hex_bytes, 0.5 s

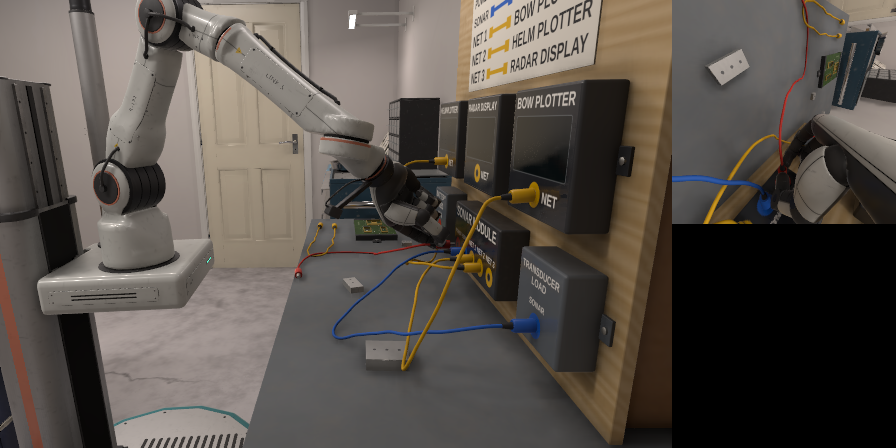R 210 239 805, 80 56 -22, 0 37 93, 2, tips 24 49 154, 26 80 157, 9 65 88, -14 62 79, -31 59 72. Base. Camera 1175, 0 23 97, 100 1 0

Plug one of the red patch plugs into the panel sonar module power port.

7D97FF83B7EA7D080AFFF800800800800800800800800800800800800800800800800800800
